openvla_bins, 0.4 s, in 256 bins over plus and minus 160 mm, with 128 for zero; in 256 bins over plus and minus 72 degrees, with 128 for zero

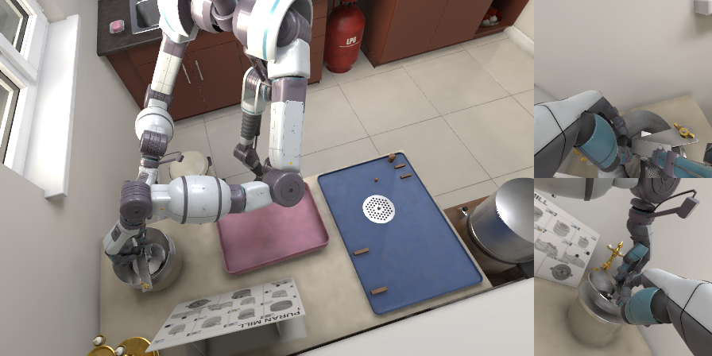R -417 127 1078, -3 81 58, -30 55 -78, 0, tips 45 96 117, 40 136 150, 8 50 80. L -430 231 973, 11 52 85, 77 -59 26, 19, tips 22 -39 153, 30 -80 155, 6 -77 154. Base. Camera 1113, -9 -50 -86

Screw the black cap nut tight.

128 128 128 128 128 128 0 128 128 128 128 128 128 128 128 128 130 128 128 135 165 190 8 128 127 128 128 129 127 128 129 128 128 128 128
